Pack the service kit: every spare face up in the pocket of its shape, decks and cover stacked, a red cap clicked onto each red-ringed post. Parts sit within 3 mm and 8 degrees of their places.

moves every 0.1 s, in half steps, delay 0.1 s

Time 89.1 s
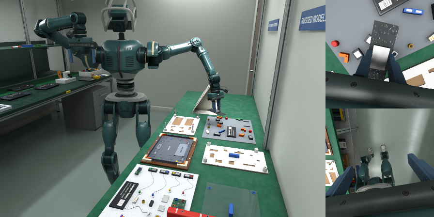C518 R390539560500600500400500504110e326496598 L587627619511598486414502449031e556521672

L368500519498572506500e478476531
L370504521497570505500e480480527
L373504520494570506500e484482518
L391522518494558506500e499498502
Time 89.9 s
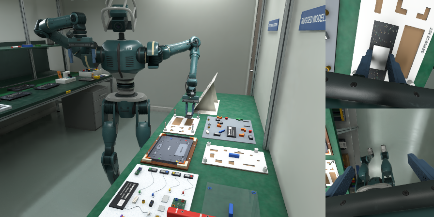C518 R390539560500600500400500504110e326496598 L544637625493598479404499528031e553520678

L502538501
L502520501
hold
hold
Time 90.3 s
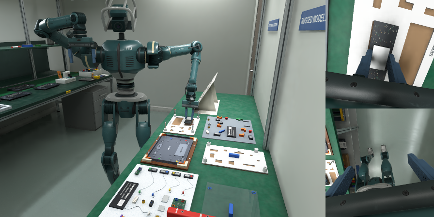C518 R390539560500600500400500504110e326496598 L544645625493598480404499528031e556527675

hold
L503504499501500498500
L505510496502498497500
L505514496
L502518501
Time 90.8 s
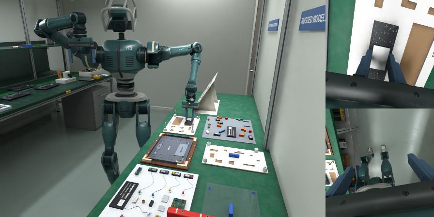C518 R390539560500600500400500504110e326496598 L545646624495598481404500528031e556529675

L499516502
L500510500
L501506498
hold
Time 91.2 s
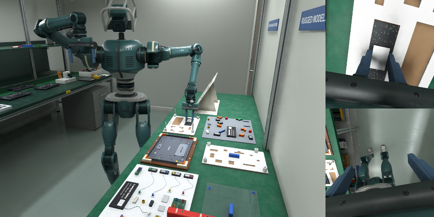C518 R389539561500600500400500504110e326496598 L545649625495598482404501527031e557531674

hold
hold
L500502500497500501510
L500500500500500500509
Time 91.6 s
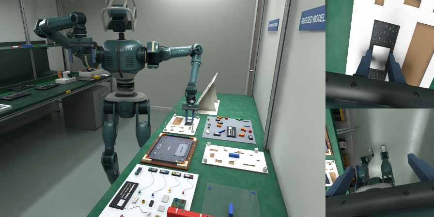C518 R390539561500600500400500504110e326496598 L545649625494598480404500528031e557531674

L500500500
hold
L503490499501498498500
L508474495501496498500
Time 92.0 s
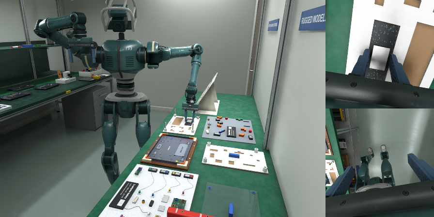C518 R390539560500600500400500504110e326496598 L545649625495598480404500528040e557531674

L530472486501482498500
L566482471504462498500
L597492460505444496500
L617496452504434493500e510526480
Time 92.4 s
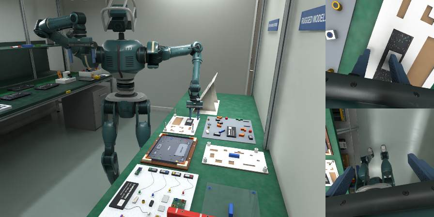C518 R390539561500600500400500504110e326496598 L555644620500598482400501507040e556528674

L623494446501430491500
L625494447498430492500
L625494447495430490500
L625494447493428488500e517526444
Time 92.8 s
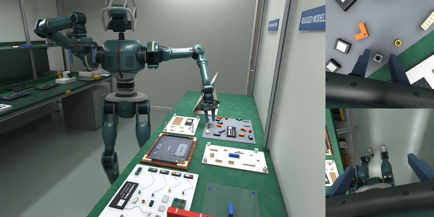C518 R390539561500600500400500504110e326496599 L582643610514598486411506455040e559533667

L624494449490430489500e516520432
L624494449489430488500e513512413
L618496450487434487500e509510401
L610498455486440489500
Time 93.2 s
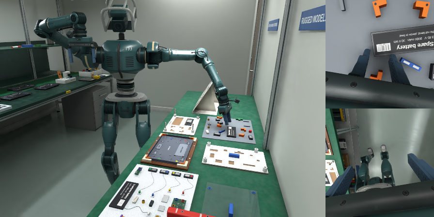C518 R390539561500600500400500504110e326496599 L609641599528596490447507415040e563538652

L597500460486446489500
L578500467488458490500
L555506478491472492500e489536447
L530516491496484495500e490530465
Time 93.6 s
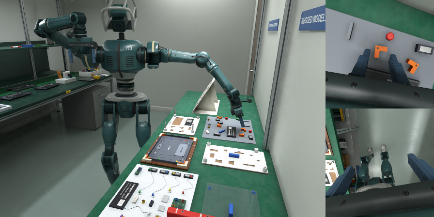C518 R390539560500600500400500504110e326496598 L629641590537592493482500402040e562542631

L512520500499494497500e493520478
hold
hold
hold
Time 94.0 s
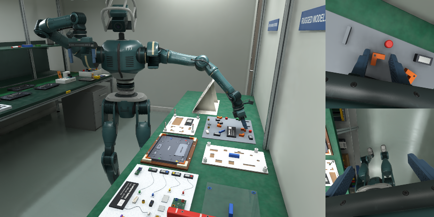C518 R390539560500600500400500504110e326496599 L631643589539592493486499401040e561547626

hold
L503506502501500498500
L503510502
L502514501503500499500
L502514501
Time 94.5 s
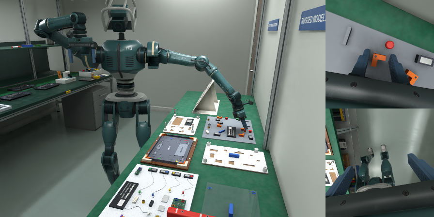C518 R390539560500600500400500504110e326496599 L632644590540591494486499401040e560548626

L500514500
L500510500
hold
L500502500
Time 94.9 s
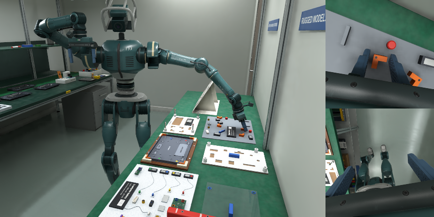C518 R390539560500600500400500504110e326496599 L632647590540591495486500401040e560551623

L500500500500500500460
hold
L502500501
hold
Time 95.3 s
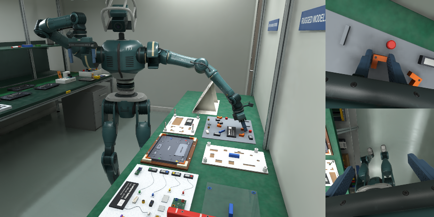C518 R390539560500600500400500504110e326496599 L632647590540591495486500401028e559551623

L500502500
hold
hold
L498482499
L491466499
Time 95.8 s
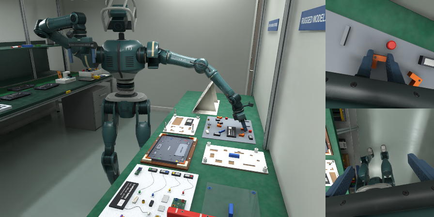C518 R390539560500600500400500504110e326496599 L632647590540592495486500401027e559551623

L463468505500502500500
L432484506500504500500
L407494507499504502500
L389496509499506502500
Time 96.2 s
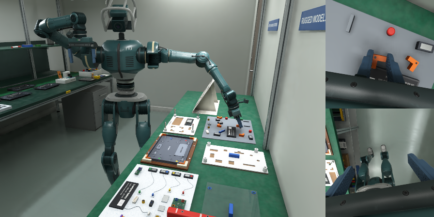C518 R390539561500600500400500504110e326496598 L621642591540592494485501401027e562542633

L378496512498506499500
L376496511498506499500
L374500511500506500500
L377502513502506501500
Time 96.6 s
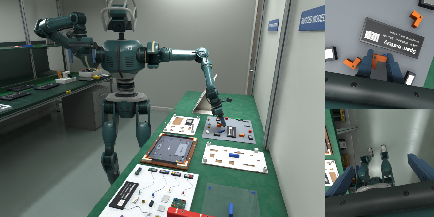C518 R390539561500600500400500504110e326496598 L595641593540591492480500402027e563537647

L374502514501506503500
L377500513501506503500
L377502513502504501500
L375502512500504500500
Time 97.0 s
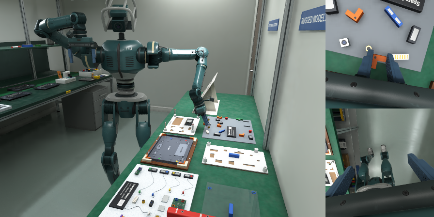C518 R390539561500600500400500504110e326496598 L568641595540591490476500403027e563536649

L378502512500504500500
L387502513
L403504513501502503500
L420504510
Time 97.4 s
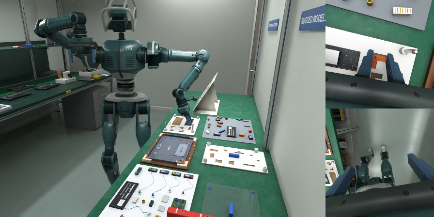C518 R390539560500600500400500504110e326496599 L542641598540591489474500404027e563540639

L446510506502502501500
L475518503
L492518502
hold
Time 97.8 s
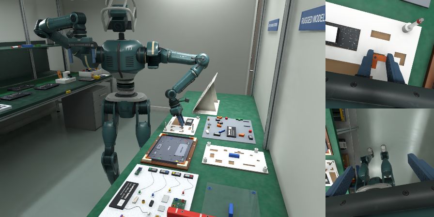C518 R390539560500600500400500504110e326496599 L532644599539591489472501404027e562545630

L500502500
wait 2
L501502498
L503506499498500499500
L503510499
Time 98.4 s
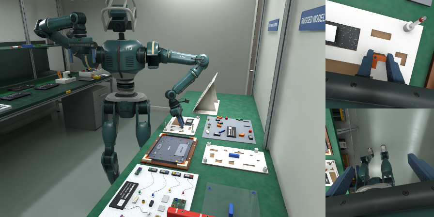C518 R390539560500600500400500504110e326496599 L532645599539591489472500404027e561546629

L500514500
L500514500
L500512500
L500508500
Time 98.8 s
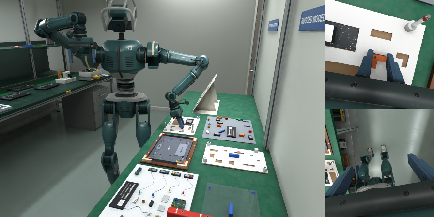C518 R390539560500600500400500504110e326496599 L532647598540591489473500404027e561547627

hold
hold
L500502500500500500510
L500502500500500500509
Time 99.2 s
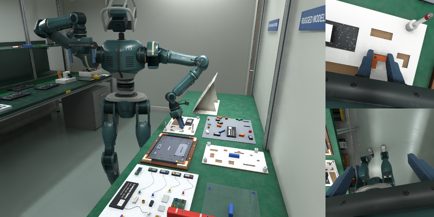C518 R390539560500600500400500504110e326496599 L532648598540591489472500404027e561547626

hold
hold
L500494500
L502478501
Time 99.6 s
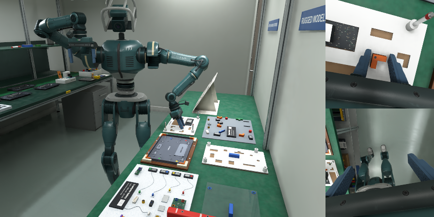C518 R390539560500600500400500504110e326496599 L532648598540591489472500404036e561548626

L507460497
L528448490500502500500
L555446481501504498504
L586468470500508500500
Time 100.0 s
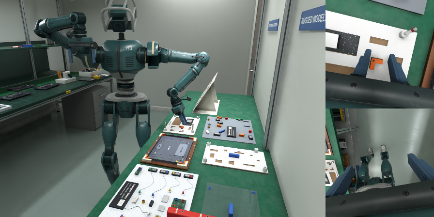C518 R390539560500600500400500504110e326496599 L537639597540591488472500404036e562543633

L608490463500510500500
L616500461500512500500
L617500459500512500500
L616498461500512500500
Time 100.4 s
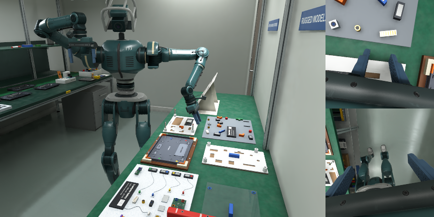C518 R390539560500600500400500504110e326496599 L560636589538591486464500407040e563536646

L618500462500510500500
L618502462500510500500
L616504461500510500500
L616506461498510499500
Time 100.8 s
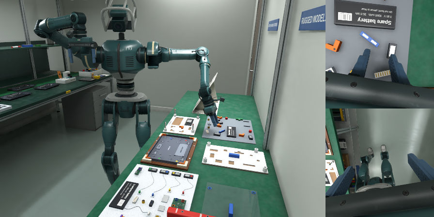C518 R390539560500600500400500504110e326496599 L586637581536592483457500410040e563535646

L613510461498510499500
L607514464501508498500
L597514468501506498500
L581514474500504500500e489532436
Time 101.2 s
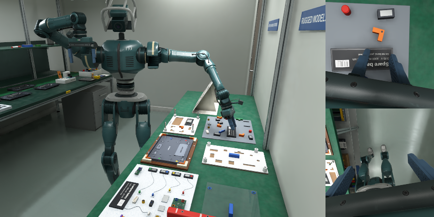C518 R390539560500600500400500504110e326496599 L611638573535592480452500412040e563540636

L561514480e486532441
L536516485501502498500e487530458
L515522495501502498500e490524475
L504514500e495510490
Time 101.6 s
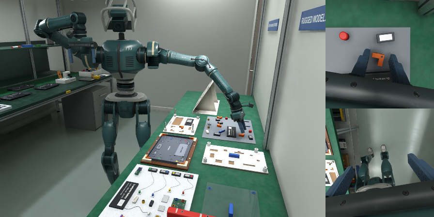C518 R390539560500600500400500504110e326496599 L622641569535591479450499413040e560547624

Le499500494
hold
hold
hold
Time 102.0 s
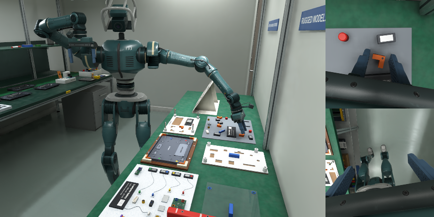C518 R390539560500600500400500504110e326496598 L623642569535591479450499413040e560548622

L497506501503500499500
L497510501503502499500
L500516500
L500520500
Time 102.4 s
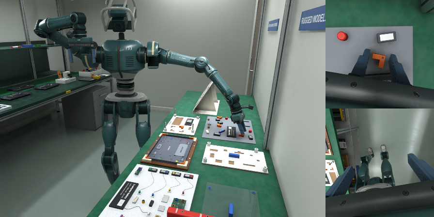C518 R390539560500600500400500504110e326496598 L622644569535591480449501414040e559549622

L499518502
L500512500
hold
hold
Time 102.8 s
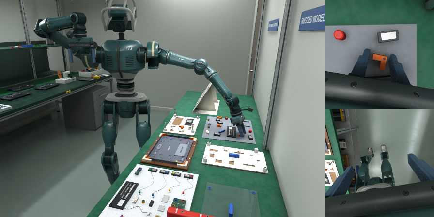C518 R390539560500600500400500504110e326496598 L623647569535591480449501414040e558552620

hold
L500500500502500501460
hold
L498502499
hold
